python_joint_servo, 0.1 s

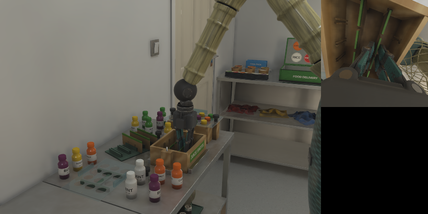R joints 145 13 5 123 -33 -26 125, 614 -250 876, 0 0 -100, -99 14 0, 14. Torso joints 586. Base. Camera 316 845 1399, 33 -90 -30, -94 -34 -1
arm.servo_j([2.526, 0.227, 0.086, 2.142, -0.576, -0.447, 2.177])
arm.gripper.move(0.014)
torso.move(0.586)
base.move(0.000, 0.000, 0.000)

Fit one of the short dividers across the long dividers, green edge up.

arm.servo_j([2.526, 0.233, 0.089, 2.143, -0.590, -0.450, 2.189])
arm.gripper.move(0.013)
